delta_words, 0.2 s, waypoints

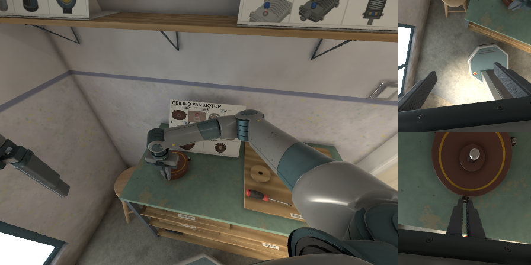R -151 668 372, 0 100 0, 99 0 -16, 8. L -358 315 123, 0 100 0, 96 0 29, 128. Base. Camera 1592, 0 70 71, 100 0 0

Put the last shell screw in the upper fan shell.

R right 2 down 6 close 8 L tipaway 0 B500500500
